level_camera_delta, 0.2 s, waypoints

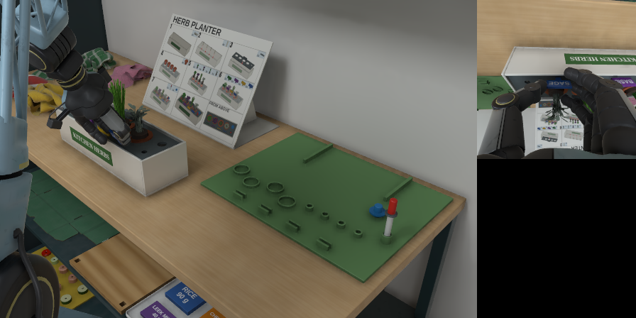R -288 530 1004, 27 88 38, -72 -8 69, 44, tips 0 -30 176, 30 22 176, 0 38 179, -30 21 176. Base. Camera 662, 0 51 86, 100 0 0

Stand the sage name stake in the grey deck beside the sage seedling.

R510502510478500522486t500513496i500501500m500478495r500501500 B500500500
